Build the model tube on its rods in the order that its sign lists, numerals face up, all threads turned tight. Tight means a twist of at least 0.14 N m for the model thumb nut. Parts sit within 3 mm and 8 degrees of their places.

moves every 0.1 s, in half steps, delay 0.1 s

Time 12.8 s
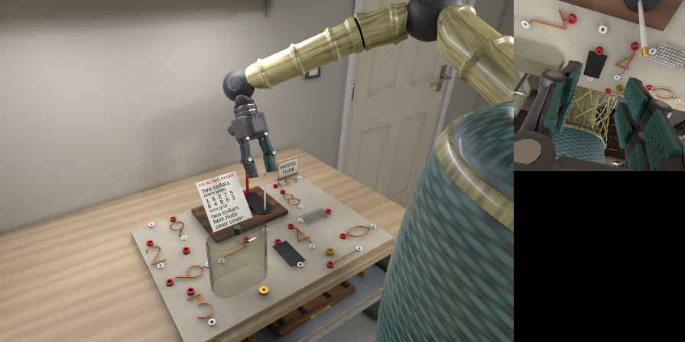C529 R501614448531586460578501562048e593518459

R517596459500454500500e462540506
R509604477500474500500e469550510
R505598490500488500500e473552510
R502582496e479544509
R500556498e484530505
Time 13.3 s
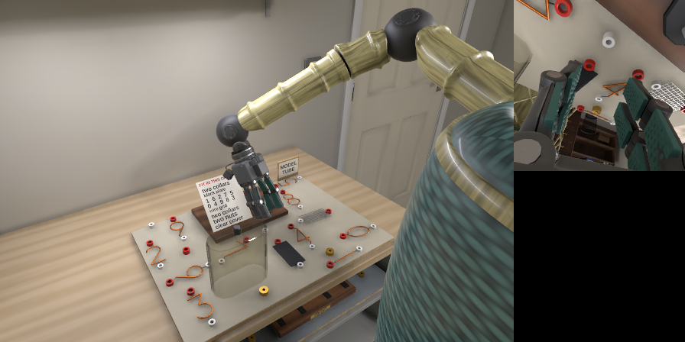C529 R503639442540586469561501579048e585530461

R500532498e492518504
R500512498e498508502
R500502500
hold
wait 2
R498512500500498500492
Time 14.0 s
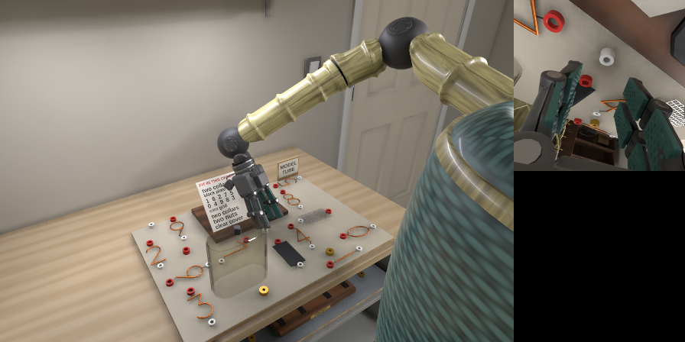C529 R503644442539586469561501579048e584532461

R498522498
R498526498
R500524500
R500518500
R500512500
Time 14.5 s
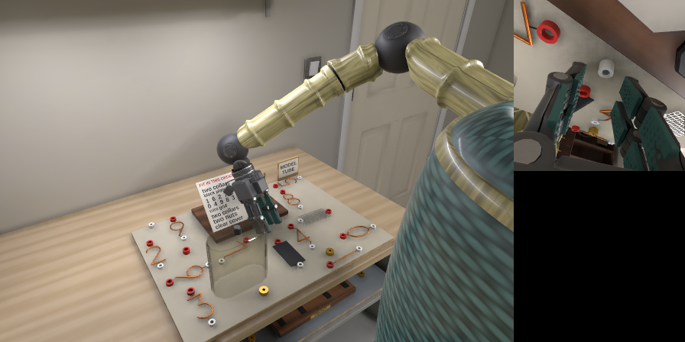C529 R503649442540586469560501580040e582536461

R500508500
Re504510504
hold
hold
R500498498500500500471
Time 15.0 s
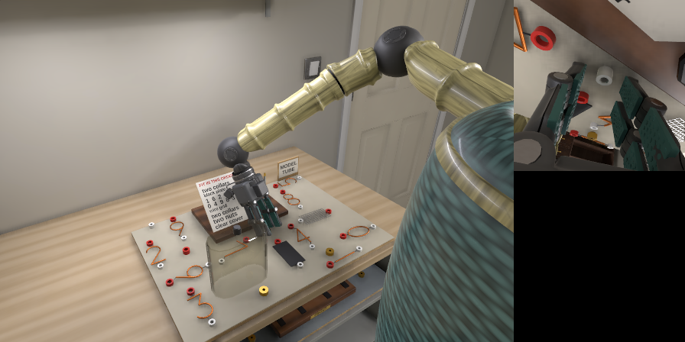C529 R503651442540586469560501580040e582537462

hold
hold
hold
R500498500
R500484500
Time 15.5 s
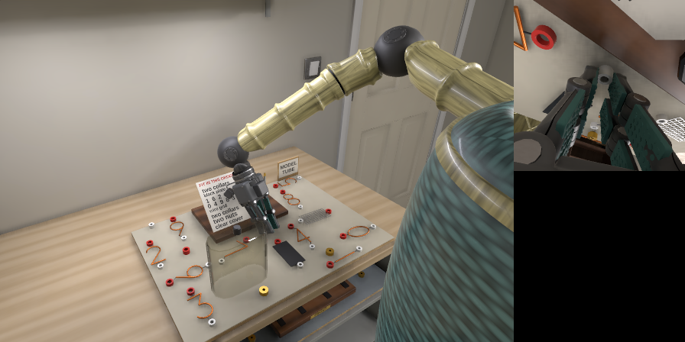C529 R503650442540586469560501580015e582537462

R500466502
R500440504500498500500
R502418506500494498500e515456491
R503402514500488498500e519450489
R507398522498480500500e519448487
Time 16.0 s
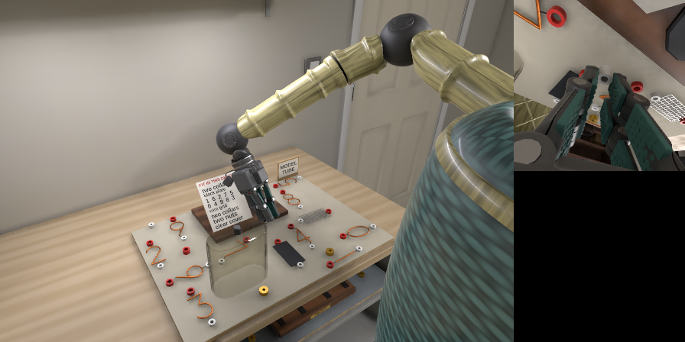C529 R503636443541586471558500582015e586527460

R508396531498474500500e517446485
R510400535500468498500e513450483
R510418541500464498500e509464487
R511438549500458498500e507476490
R512468559500452498500e504488496
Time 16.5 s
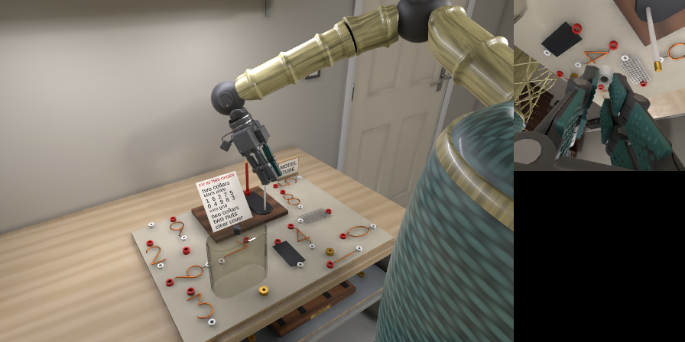C529 R506610453547586483532501595015e590515456

R514494559500450498500e504500500
R511508549500458498500e504504502
R508512533502470500500e504506504
R503510516e502502502
R502504504500496500500
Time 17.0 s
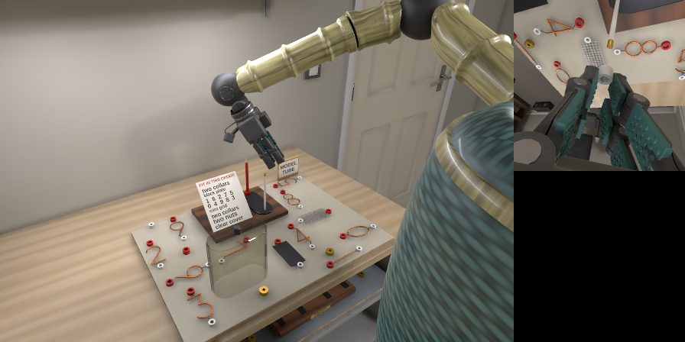C529 R508609465551586501497501600015e591515457

R500500500500498500500
hold
R498502498
R486504493
R477510489
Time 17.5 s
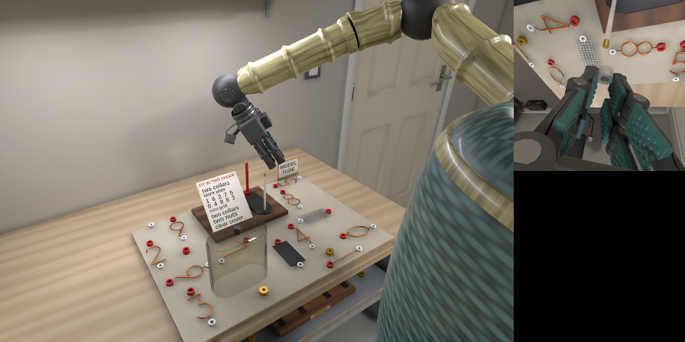C529 R508610465550586501496501600015e590516457

R477512489
R484512493
R492514498
R498516500500500502500e500512506
R500516500e504512506
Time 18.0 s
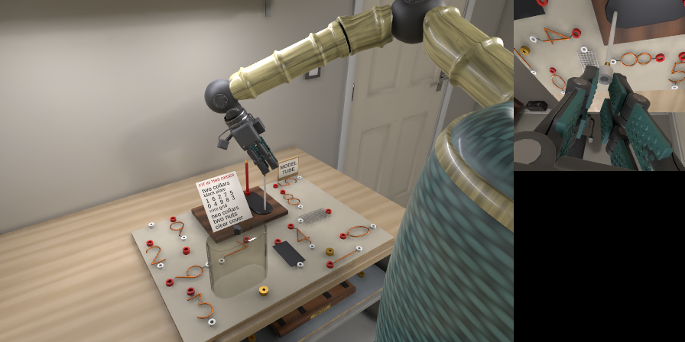C529 R504613463551586501496501600015e586518456

R500516500e500510504
R500518498e498510504
R500520498e496510504
R500528500e498516506
R500536500e494520506
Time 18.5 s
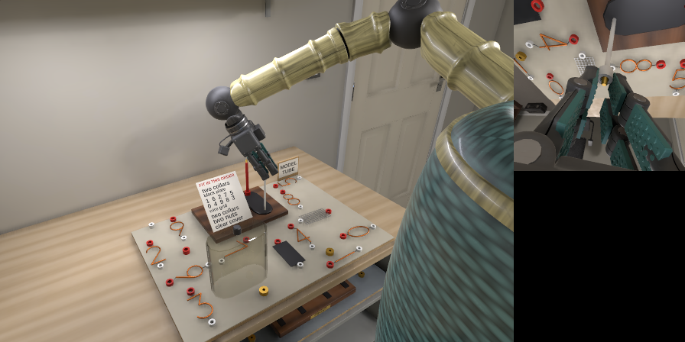C529 R504618463550587501496501600015e585521458

R500550500e490526507
R500562500e487534509
R500570500e485540509
R500572498e485542509
R500562498e488536507
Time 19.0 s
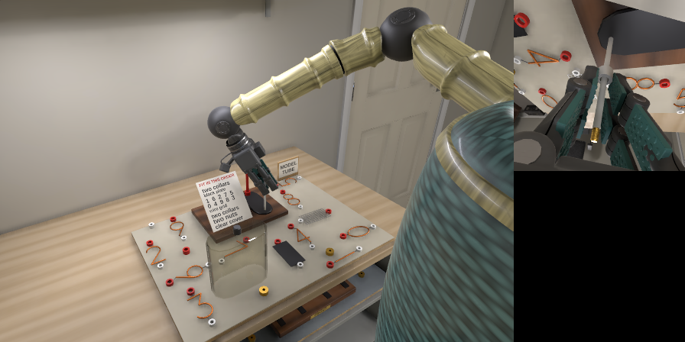C529 R504634463550586501496501600015e581531460

R500548498e490528505
R500534500e494520504
R500522500e494512502
R500512500e498508502
hold
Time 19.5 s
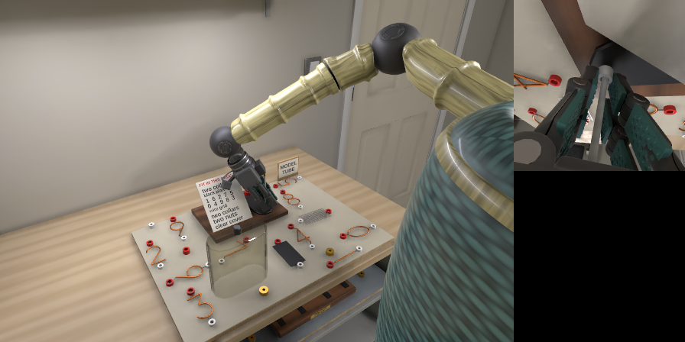C529 R504645463550586501496501600015e580536461

hold
R500502500500500500533
hold
hold
hold
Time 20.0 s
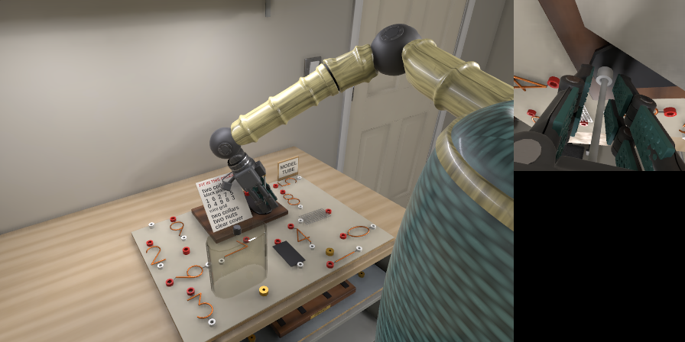C529 R504645463550587501496501600045e580536461

R500496500
R500482500
R500466500
R500446500e512470495
R500430498e516462493
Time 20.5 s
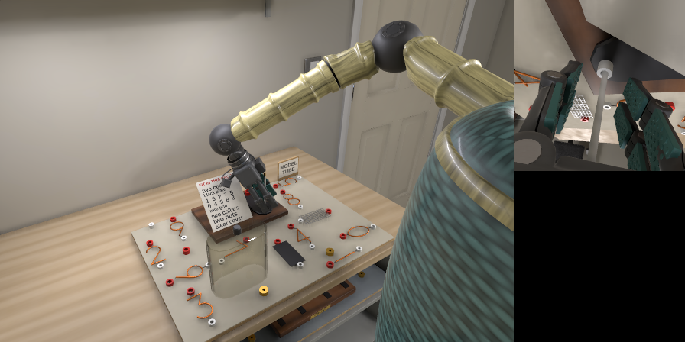C529 R504640463550587501496501600048e581532460

R500406500e521448489
R500390498e523440485
R503396490500506502500e527442486
R505414480500514506500e533452490
R512442461501526512500e546462499
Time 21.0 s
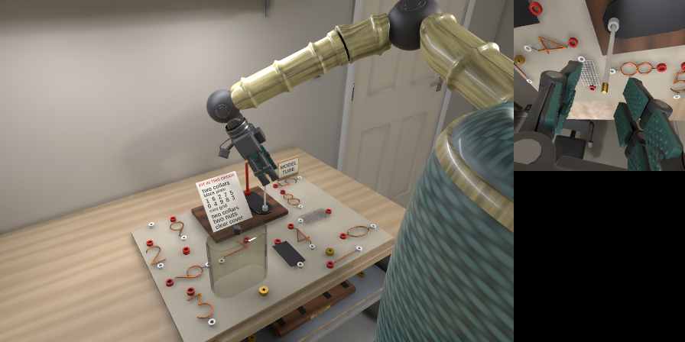C529 R504614462548587500499500600048e589517457

R518474441503540518500
R522514429503548522500
R523548423505552524500e561494514
R523574421509554525500e553502513
R523588419511556525500e540500508
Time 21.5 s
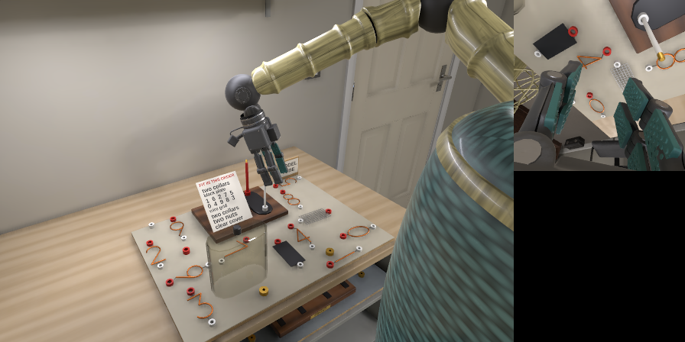C529 R509616445529595489538499592048e604512459

R525592417513556523500e524494501
R523590419515554521500e502484492
R523586425515552519500e479474481
R520576433515546517500e458468471
R515558449511534511500
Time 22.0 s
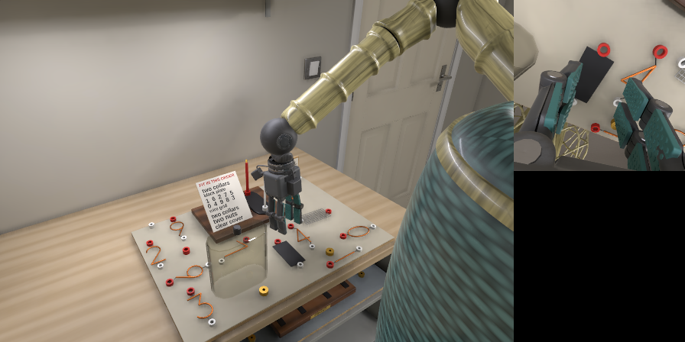C529 R516639424505600495578499562048e601506455

R510536467508522506500
R505518484504512504500
hold
hold
hold
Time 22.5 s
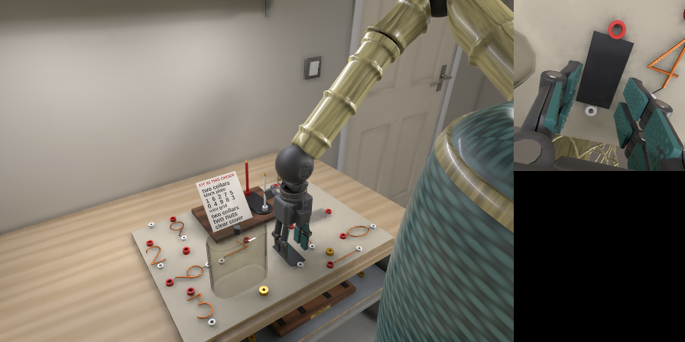C529 R518646418500600499587500550048e596503452

hold
hold
hold
R498500500
hold
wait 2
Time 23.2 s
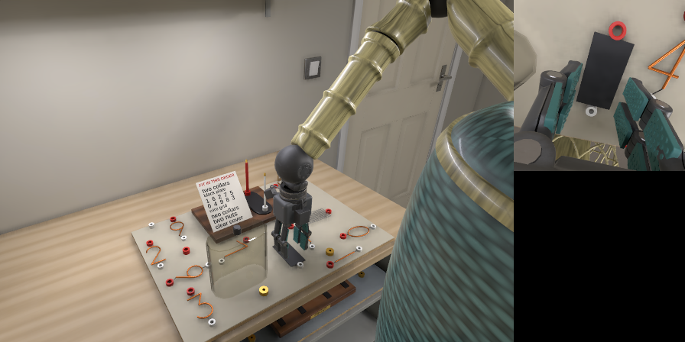C529 R518646418500600499587500550048e595503452

R502512500500500500508
R502524500
R502526500
R502522500e492516507
R500518500
